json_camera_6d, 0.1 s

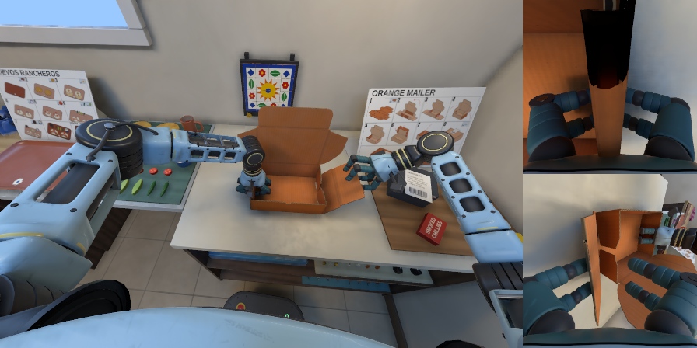R 277 18 581, -72 38 58, -69 -49 -54, 41, tips 18 -28 113, 19 28 112, -19 28 113, -19 -29 113. L -27 69 689, 1 61 79, -100 -7 6, 6, tips 19 12 107, 19 -11 107, -19 -10 107, -19 12 107. Base. Head 8 52. Camera 580, 0 -62 -79
{"right": {"position": [0.277, 0.018, 0.581], "rotation": [-0.077, 0.787, -0.613, -0.687, -0.487, -0.539], "gripper": 0.041, "thumb": [0.018, -0.028, 0.113], "index": [0.019, 0.028, 0.112], "middle": [-0.019, 0.028, 0.113], "ring": [-0.019, -0.029, 0.113]}, "left": {"position": [-0.027, 0.069, 0.689], "rotation": [-0.089, 0.789, -0.608, -0.996, -0.065, 0.062], "gripper": 0.006, "thumb": [0.019, 0.012, 0.107], "index": [0.019, -0.011, 0.107], "middle": [-0.019, -0.010, 0.107], "ring": [-0.019, 0.012, 0.107]}, "base": [0.000, 0.000, 0.000], "head": [0.140, 0.907]}

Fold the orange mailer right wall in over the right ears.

{"right": {"position": [0.233, -0.006, 0.560], "rotation": [-0.074, 0.786, -0.614, -0.586, -0.533, -0.611], "gripper": 0.040, "thumb": [0.018, -0.028, 0.112], "index": [0.019, 0.028, 0.113], "middle": [-0.019, 0.028, 0.113], "ring": [-0.019, -0.028, 0.113]}, "left": {"position": [-0.028, 0.078, 0.700], "rotation": [-0.091, 0.784, -0.614, -0.996, -0.070, 0.058], "gripper": 0.004, "thumb": [0.019, 0.011, 0.107], "index": [0.019, -0.009, 0.106], "middle": [-0.019, -0.009, 0.106], "ring": [-0.019, 0.009, 0.106]}, "base": [0.000, 0.000, 0.000], "head": [0.137, 0.908]}
